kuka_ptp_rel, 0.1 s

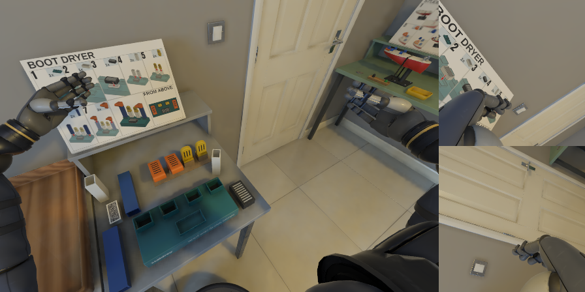R joints -11 25 66 142 70 -67 100, 380 -440 429, 83 52 17, 55 -78 -29, 96, tips 15 -12 123, 21 106 124, 4 106 125, -13 107 122, -28 104 102. L joints 30 20 2 102 86 -51 51, 602 151 421, 7 -98 17, -99 -8 -7, 96, tips 15 12 123, 21 -106 124, 4 -106 125, -13 -107 122, -28 -104 102. Torso joints 728. Base. Camera 126 -25 640, 65 -23 -73, -33 -94 0

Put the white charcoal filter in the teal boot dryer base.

R: PTP_REL {A1 -0.10, A2 -0.02, A3 0.28, A4 -0.08, A5 0.29, A6 -0.05, A7 -0.16}
SET_base({forward 0.0, left 0.0, turn_left 0.80})
